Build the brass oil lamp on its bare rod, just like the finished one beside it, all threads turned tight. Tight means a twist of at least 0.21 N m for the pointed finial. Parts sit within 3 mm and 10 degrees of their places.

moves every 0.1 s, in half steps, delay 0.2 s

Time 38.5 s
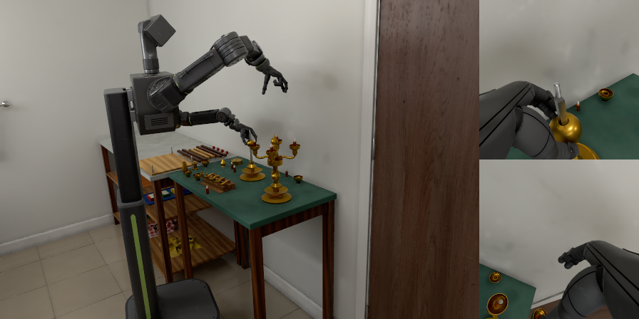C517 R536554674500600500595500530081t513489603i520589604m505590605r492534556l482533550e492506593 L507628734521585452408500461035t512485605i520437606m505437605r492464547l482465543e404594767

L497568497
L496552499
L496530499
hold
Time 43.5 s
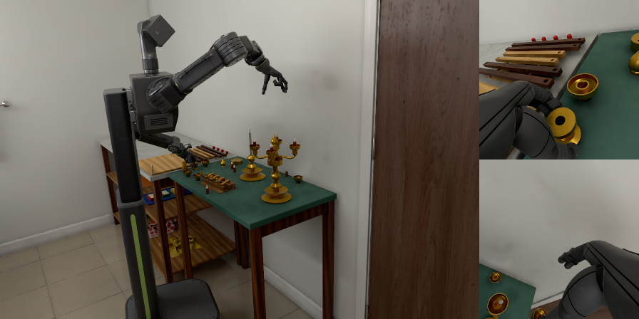C517 R536554674500600500595500530081t513489603i520589604m505590605r492534556l482533550e492506593 L424669784537593495487500401031t513484604i520440605m505442605r492466555l482467550e343593738

Lt500496500i500505500m500505500
Lt500496500i500505500m500505500
Lt500496500i500505500m500505500
Lt500501500i500501500m500505500
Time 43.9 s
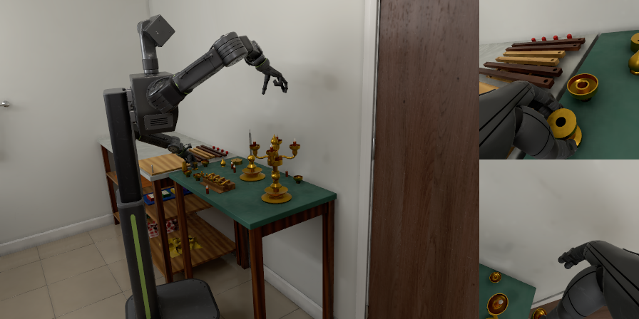C517 R536554674500600500595500530081t513489603i520589604m505590605r492534556l482533550e492506593 L424669784537593495487500401021t513480604i520446605m505448605r492466555l482467550e343593738

Lt500494499i499503499m500502499l500500499
Lt501486497i499505498m500504497r500500497l500500498
Lt501483496i499506498m500505497l501500498
Li499506498m500506497l501500498
Lt501484496i499508498m500508497r500500498l501500498
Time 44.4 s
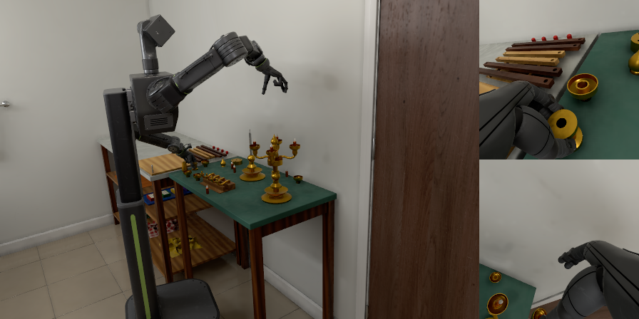C517 R536554674500600500595500530081t513489603i520589604m505590605r492534556l482533550e492506593 L424669783537593495487500401017t513478604i520448605m505450605r492466554l482467549e343593738

Lr500500498
Lt502484495r500500498l500500498
Lt502483495i498509497m499509496r500500498l500500498
Lr500500498
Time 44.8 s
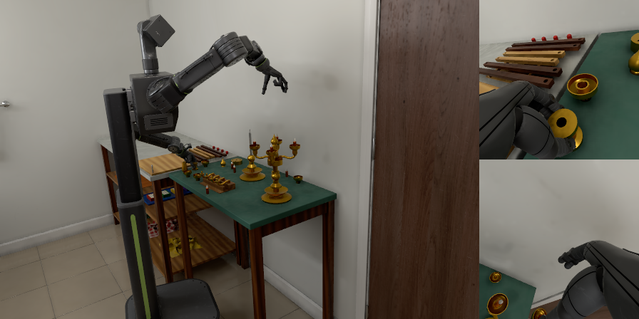C517 R536554674500600500595500530081t513489603i520589604m505590605r492534556l482533550e492506593 L424669783537593495487500401016t512478604i520448605m506450605r492466552l483467547e343593738

L498496499r500500498l500499498
L498490499t502482495r500499498e496492507
L498470499e491480512
L501450496e485470517
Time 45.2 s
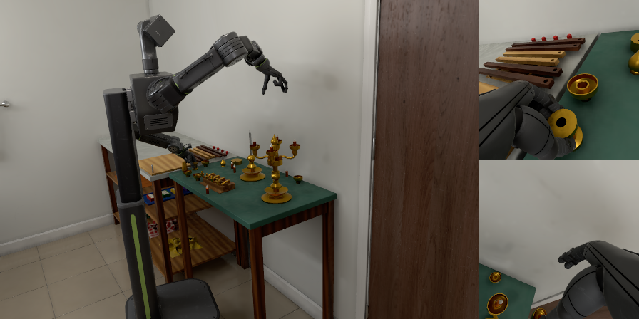C517 R536554674500600500595500530081t513489603i520589604m505590605r492534556l482533550e492506593 L424669784537593495487500401016t513478604i520449605m505450605r492466549l482466544e343593738

L509438488500502500500e485466523
L524434480499506502500r499499499l500499499
L551430466499514504500
L575430454496520505500
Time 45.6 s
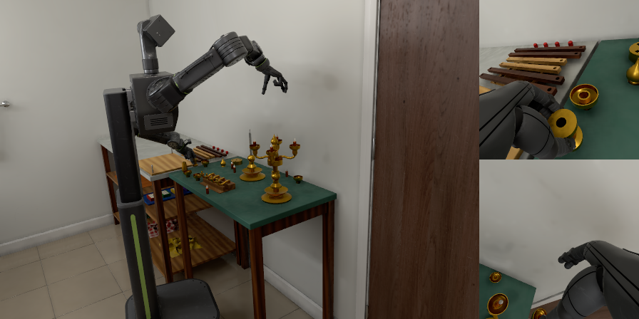C517 R536554674500600500595500530081t513489603i520589604m505590605r492534556l482533550e493506593 L425661783537593495486500401016t512478604i520449605m505450605r492465548l482466544e341589740

L591424448496524505500
L597420448496524505500e553490572
L598414454497524503500e562488577
L596410458498524501500e570488577
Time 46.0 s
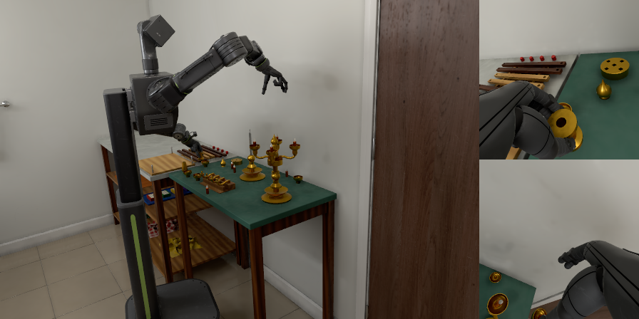C517 R536554674500600500595500530081t513489603i520589604m505590605r492534556l482533550e492506593 L437650776533594490476498403016t513478604i520449605m505450605r491465547l482465543e344586748

L595406464498524499500e575486574
L594402468499524498500e580482572
L593402469499522498500
L595402472499522496500
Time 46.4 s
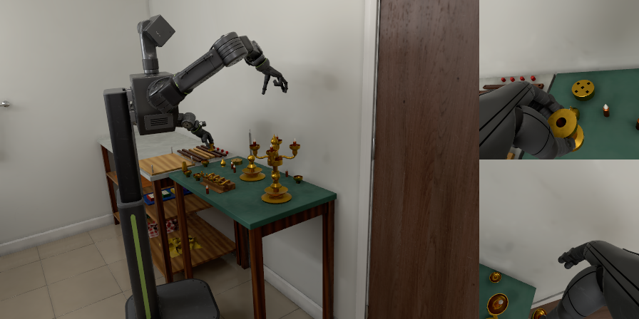C517 R536554674500600500595500530081t513489603i520589604m505590605r492534556l482533550e492506593 L453635769530594484463496407015t512478604i520449605m505450605r491465547l482465543e354584760

L595402470499522496500e598474560
L596402468500522494500e603458561
L595404464500522494500e608456554
L594408459500522494500e609468540
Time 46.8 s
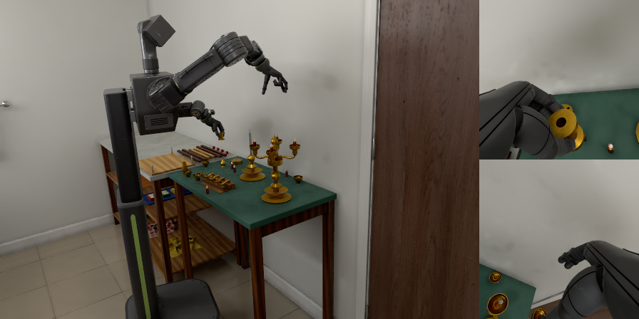C517 R536554674500600500595500530081t513489603i520589604m505590605r492534556l482533550e492506593 L470620764530593480452496412015t512478604i520449605m505450605r491465547l482465543e369581771

L595416449502522494500e614488523
L596424437501524496500e622498510
L596434422501524496500e628498502
L595446412501524498500e631482500
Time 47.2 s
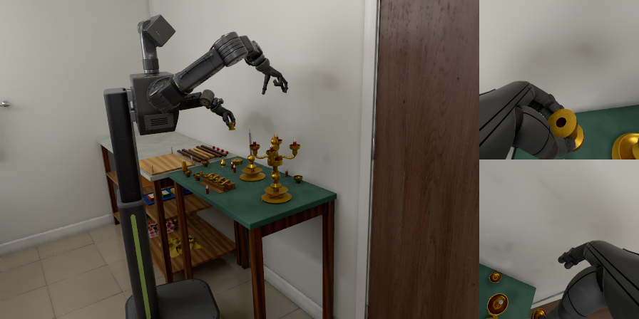C517 R536554674500600500595500530081t513489603i520589604m505590605r492534556l482533550e492506593 L485606758529593477441498419015t512478604i520449605m505450605r491465547l482465543e387576778

L589462402502524499500t504482494r500499499e629466498
L579478399502522499500e621460491
L560502417502518499500e592466490
L539520440502512501500e561480490
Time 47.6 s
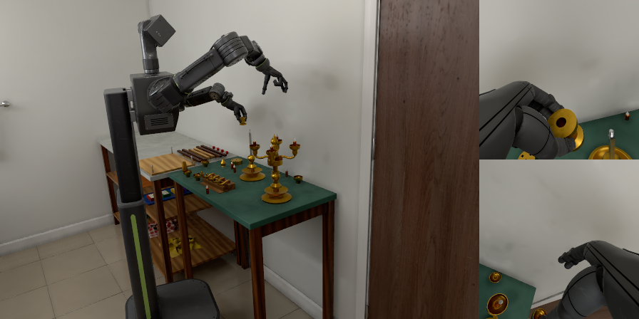C517 R536554674500600500595500530081t513489603i520589604m505590605r492534556l482533550e492506593 L501598744526593474431499428015t513477604i520448605m505450605r491464547l482465543e408574779

L520522466e533492492
hold
hold
Lt501483495
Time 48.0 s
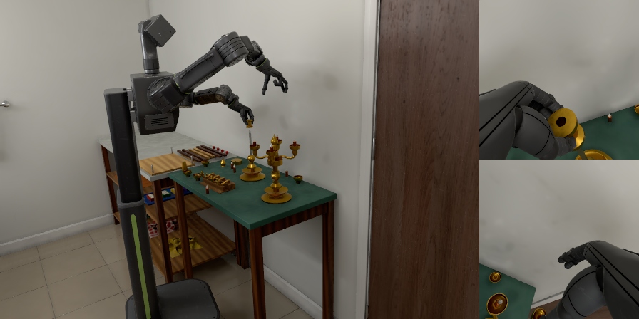C517 R536554674500600500595500530081t513489603i520589604m505590605r492534556l482533550e492506593 L507601735524594474427500432015t514477604i520448605m505451605r491464547l482465543e420570778

hold
hold
L497500495506500502500e511492499
L497502495512498503500e518480501
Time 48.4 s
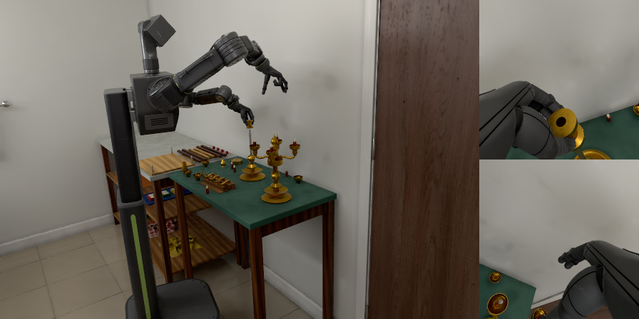C517 R536554674500600500595500530081t513489603i520589604m505590605r492534556l482533550e492506593 L508601734524593473426500432015t513477604i520448605m505451605r491464547l482465543e420570777

L497510497514498504500
L496520499e515484500
L496530499e511486499
L498536499502500501500e508486500
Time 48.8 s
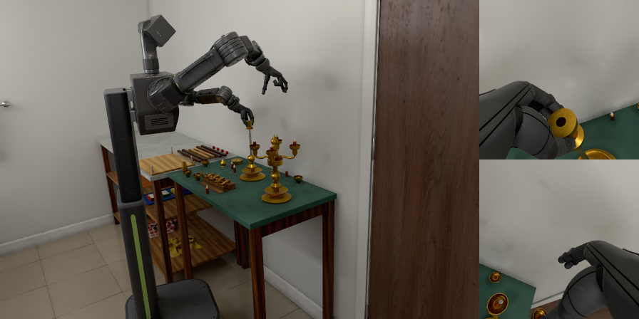C517 R536554674500600500595500530081t513489603i520589604m505590605r492534556l482533550e492506593 L507602734523595479427502432015t513477604i520448605m505451605r491464547l482465543e422568777

L498542499e506490500
L498550499e505502497
L496564499e502516494
L496576499e501528490
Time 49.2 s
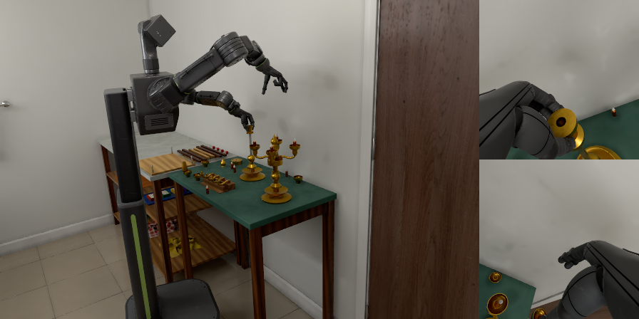C517 R536554674500600500595500530081t513489603i520589604m505590605r492534556l482533550e492506593 L507609734522595480427503432015t513477604i520448605m505451605r491464547l482465543e423566778

L496584499e502534486
L497588497
L499584498500500500500
L499580498
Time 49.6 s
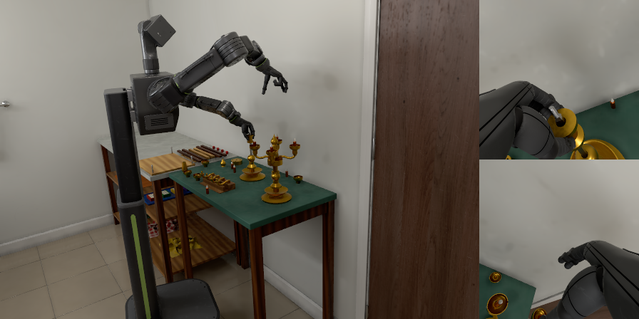C517 R536554674500600500595500530081t513489603i520589604m505590605r492534556l482533550e492506593 L507622734522595480427502432015t513477604i520448605m505451605r491464547l482465543e423569777

L498564499
L497548497
L496526499
L496512499
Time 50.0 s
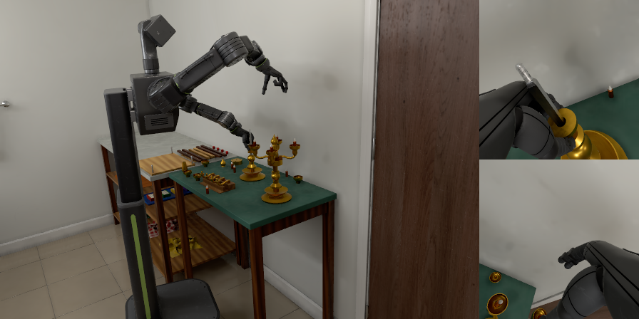C517 R536554674500600500595500530081t513489603i520589604m505590605r492534556l482533550e492506593 L507635734522596480427502432015t513477604i520448605m505451605r491464547l482465543e423575774

hold
hold
hold
hold
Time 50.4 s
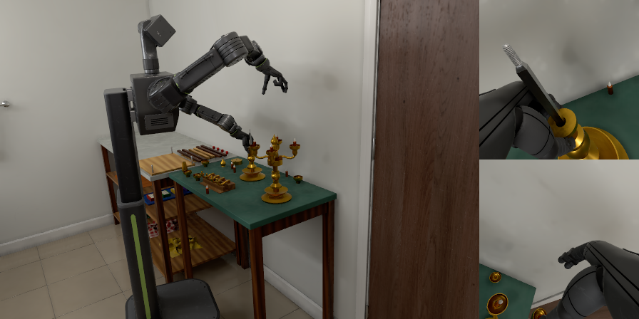C517 R536554674500600500595500530081t513489603i520589604m505590605r492534556l482533550e492506593 L507637734522595480427502432015t513477604i520448605m505451605r491464547l482465543e423577773

hold
L498496499
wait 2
Lt501491498i499505499m500504498
Lt501500500i500501500m500501500
L498496499t500501500i500499500m500499500
Lt500501500i500498500m500498500
Lt500501500i500498500m500497500
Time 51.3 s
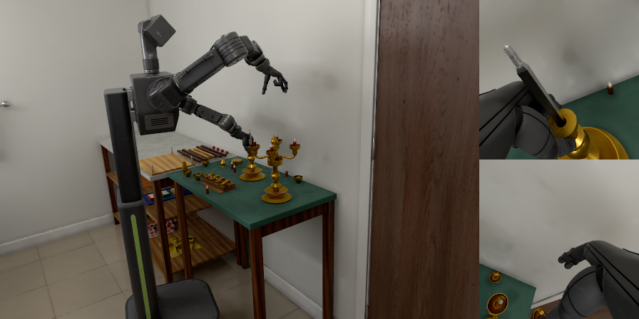C517 R536554674500600500595500530081t513489603i520589604m505590605r492534556l482533550e492506593 L507637734522595480427502432018t513479604i520447606m505450605r491464547l482465543e423577773

Lt500502500i500497500m500497500
Lt500508500i500491500m500488500r500501503l500501503
Lt500513500i500486500m500484500
Lt500516500i500483500m500481500r500502506l500501505
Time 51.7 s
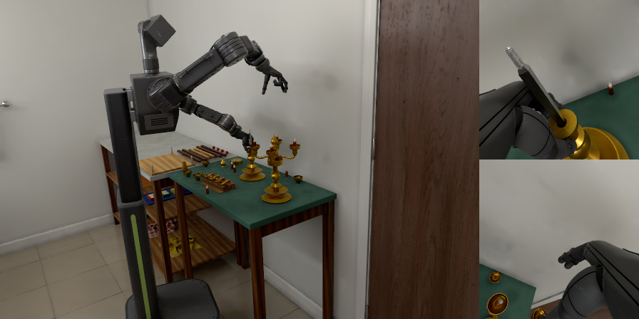C517 R536554674500600500595500530081t513489603i520589604m505590605r492534556l482533550e492506593 L507637734522595480427503432023t513481604i520444606m505447605r491464547l482465543e423577773

Lt500517500i500482500m500481500r500500503
Lt500516500i500484500m500483500r500500503
Lt500509500r500500502l500500501
Lt500503500l500500501
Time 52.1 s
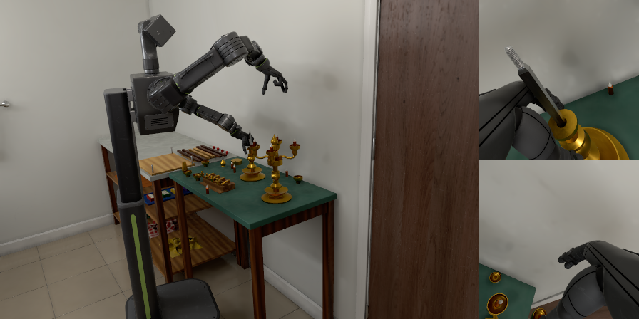C517 R536554674500600500595500530081t513489603i520589604m505590605r492534556l482533550e492506593 L507637734522595480427502432064t513500605i520423606m505424606r491465552l481466548e423577773

Lr500500502
Ll501500501
L498498499r500500501
L498496499r500501501
L498494499l500501501
L498492499
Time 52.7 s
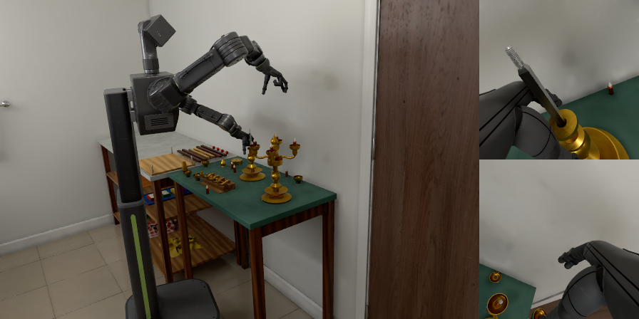C517 R536554674500600500595500530081t513489603i520589604m505590605r492534556l482533550e492506593 L507637734522595480427502432077t513505605i520416606m505416606r492466555l482466549e423577773

L496490501
L493476504
L487456509
L479456530e477464525
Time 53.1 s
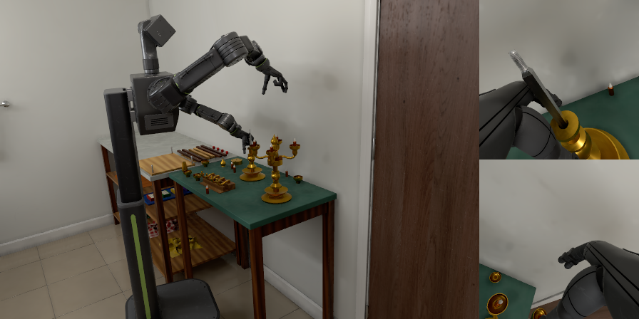C517 R536554674500600500595500530081t513489603i520589604m505590605r492534556l482533550e492506593 L507636735522595480427502432077t513505605i520416606m505416606r492466556l482467550e423577774

L471482561498500499500
L463514589
L460540609496500499500
L457552619497500497500
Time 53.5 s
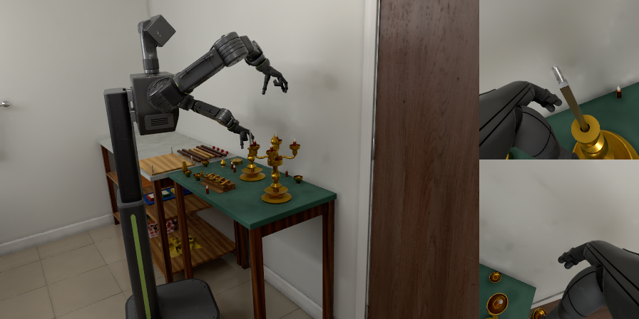C517 R536554674500600500595500530081t513489603i520589604m505590605r492534556l482533550e492506593 L504631741522595480427502432077t513505605i520416606m505416606r492466556l482467550e419572777

L456556625497500497500
L456558625497500497500
L456558625497502497500
L456558623497500497500e469488506
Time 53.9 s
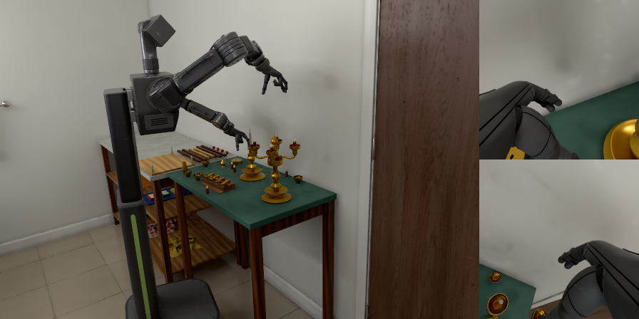C517 R536554674500600500595500530081t513489603i520589604m505590605r492534556l482533550e492506593 L497639760523595477427502432077t513505605i520416606m505416606r492466556l482467550e407569781

L456556623497500497500
L454556622496500499500
L457556621496500499500
L459552611497500497500
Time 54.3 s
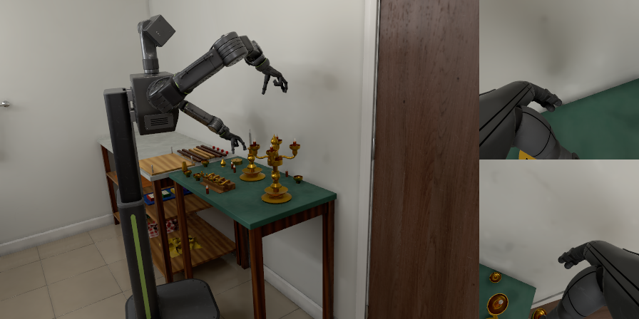C517 R536554674500600500595500530081t513489603i520589604m505590605r492534556l482533550e492506593 L490649781524594475427501432077t513505605i520416606m505416606r492466556l482467550e400567782

L466542592
L476528566
L488514536
hold
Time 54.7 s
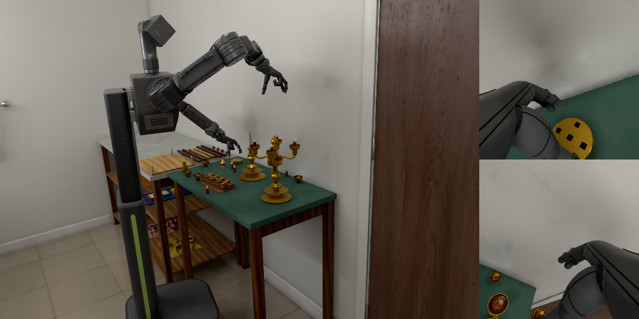C517 R536554674500600500595500530081t513489603i520589604m505590605r492534556l482533550e492506593 L484658799525593472426500432077t513505605i520416606m505416606r492466556l482467550e401568782

L498500501500500500500
hold
hold
hold
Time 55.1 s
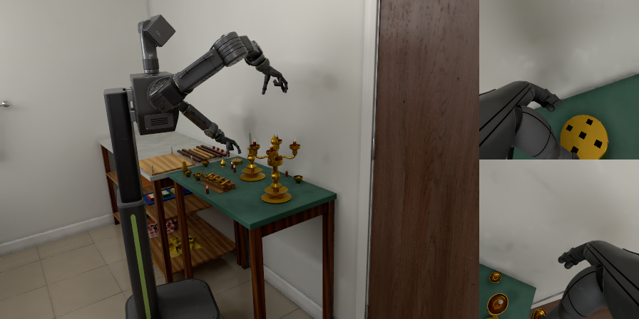C517 R536554674500600500595500530081t513489603i520589604m505590605r492534556l482533550e492506593 L483660802525593472426500432077t513505605i520416606m505416606r492466556l482467550e403568782

L505514491
L508530486
L512544480
L509548482
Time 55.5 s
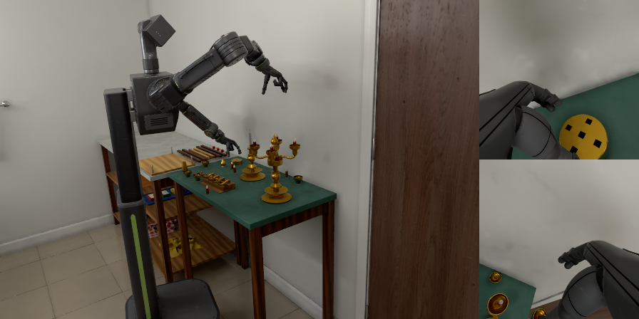C517 R536554674500600500595500530081t513489603i520589604m505590605r492534556l482533550e492506593 L483661802525593472426500433077t513505605i520416606m505416606r492466556l482467550e403568782

L509540484
L506530487
hold
hold
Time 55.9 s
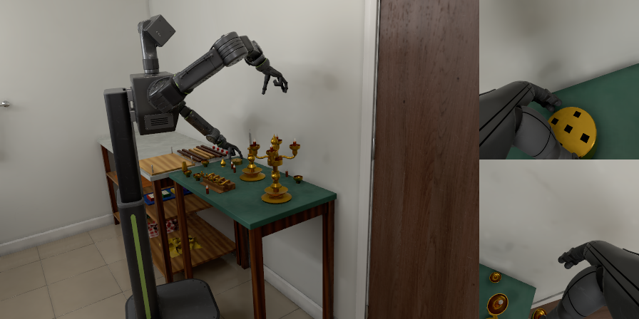C517 R536554674500600500595500530081t513489603i520589604m505590605r492534556l482533550e492506593 L485668800525593472426500433077t513505605i520416606m505416606r492466556l482467550e406575779

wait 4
L499498496
hold
L499498496
hold
hold
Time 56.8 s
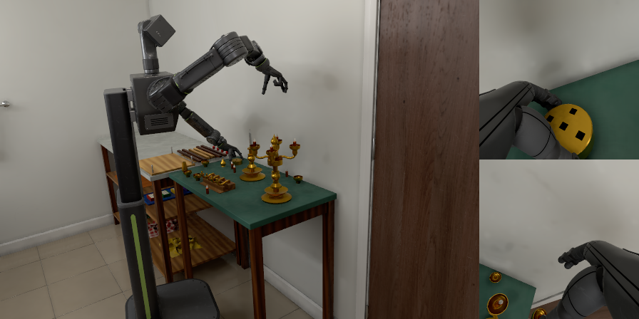C517 R536554674500600500595500530081t513489603i520589604m505590605r492534556l482533550e492506593 L486670799525593472426500432077t513505605i520416606m505416606r492466556l482467550e407577778

Lt500496500i500503500m500504500
hold
Lt500496500i500503500m500504500
Lt500497500i500503500m500504500
Lt500497500m500504500
Lt500497500i500503500m500504500
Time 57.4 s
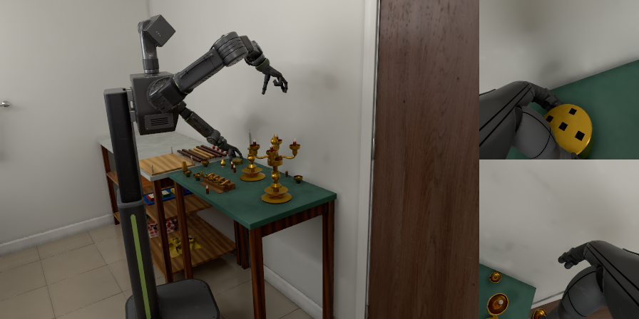C517 R536554674500600500595500530081t513489603i520589604m505590605r492534556l482533550e492506593 L486670799525593472426500432069t513501605i520420606m505420606r492466556l482467550e407577778

Lt500502500m500505500
Lt500502500i500502500m500499500
Lt500496501i500499500m500501500
Lt500488500i499502500m500505499r500500498l501500498
Lt501481500i499506500m500509499
Lt501481499i499508500m500510499r500500497
Li500508500m500510499l501500498
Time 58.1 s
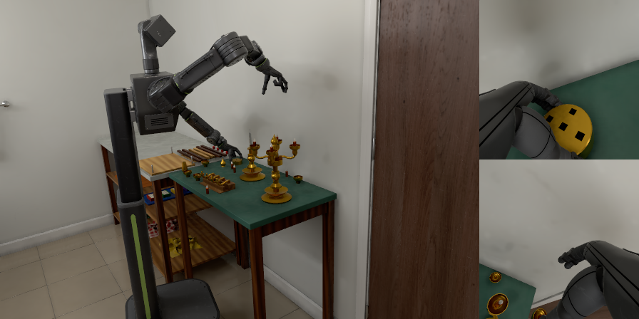C517 R536554674500600500595500530081t513489603i520589604m505590605r492534556l482533550e492506593 L486670799525593472426500433064t513499605i520422606m505423605r492466555l482467550e407577778

Lr500500498
Lm500510499r500500498l501500498
Lr500500498l500500498
hold
Lt500481499r500500498l500500498
hold
L499494498
L499488498r500499498l500499499
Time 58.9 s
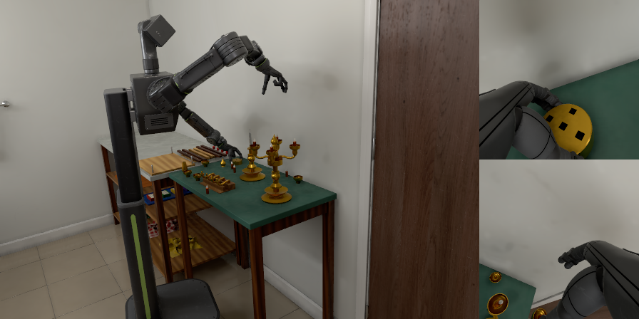C517 R536554674500600500595500530081t513489603i520589604m505590605r492534556l482533550e492506593 L486670799525593472426500432062t513498605i520424606m505424605r492467550l482467545e407577778

L499468498
L499448496
L502430484501504502500
L508424469501508502500t503482500r500499499l500499499
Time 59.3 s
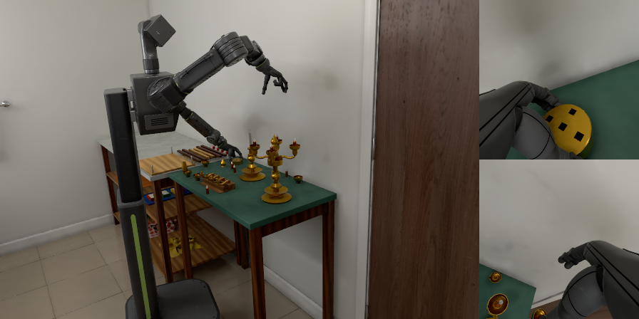C517 R536554674500600500595500530081t513489603i520589604m505590605r492534556l482533550e492506593 L486669799525593472426500432062t511498605i520423605m505424605r492466548l482466544e407576778

L517414445502516507500
L527408424504522507500
L531402411504526507500e514434516
L532398407505528505500t503482500r499499500
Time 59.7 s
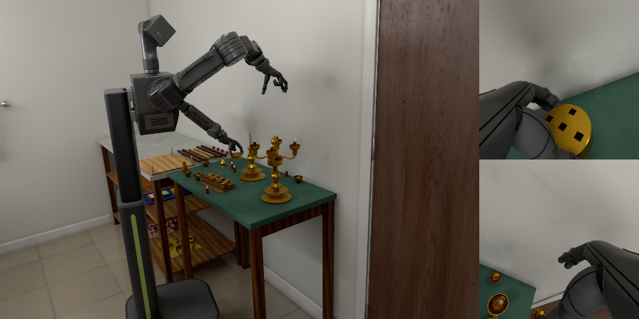C517 R536554674500600500595500530081t513489603i520589604m505590605r492534556l482533550e492506593 L488658796523593472424499435062t511498605i520423605m505424605r492465547l482466543e404568782

L529390410503528503500
L528386412500528500500
L525382416499528498500
L525382418497528497500
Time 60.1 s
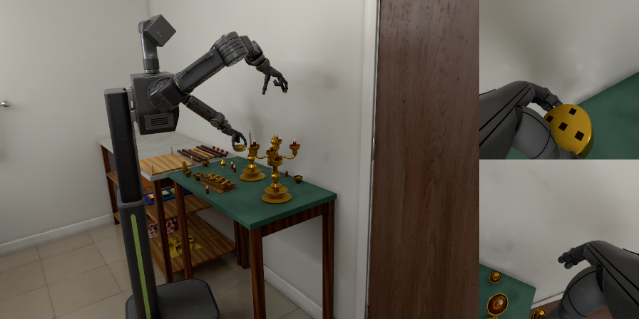C517 R536554674500600500595500530081t513489603i520589604m505590605r492534556l482533550e492506593 L493642782515595472415498447062t513498605i520423605m505424605r491465547l482465543e404557784

L524380419497528495500
L524380419495528495500e503462503
L525382416495528495500e512464501
L526386412493530494500e520468501
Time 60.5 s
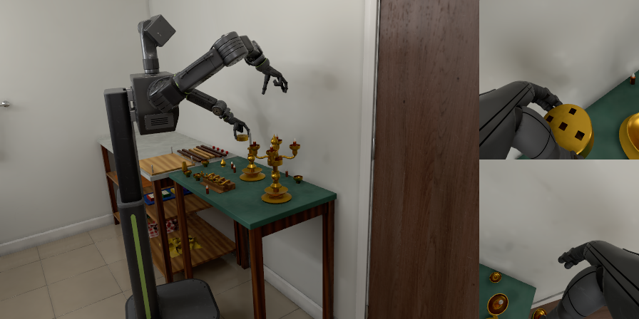C517 R536554674500600500595500530081t513489603i520589604m505590605r492534556l482533550e492506593 L497624769512594470408499461062t513498605i520423605m505424605r491464547l482465543e403550785

L526396404493532494500e533472494
L528408398495534496500e543470493
L530432390496536499500
L531460388499536502500
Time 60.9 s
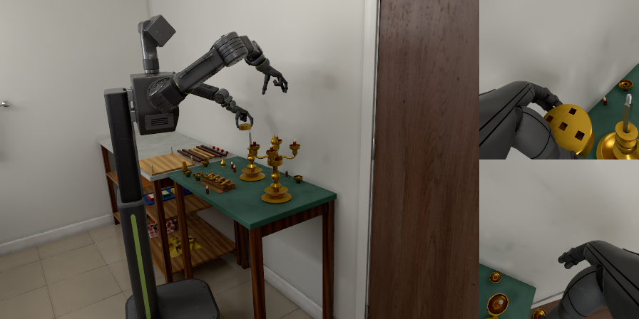C517 R536554674500600500595500530081t513489603i520589604m505590605r492534556l482533550e492506593 L502606755510593465403501476062t513498605i520423605m505424605r491464547l482465543e405545785

L525494409499530502500
L515518438501520502500
L507522467
L500512485
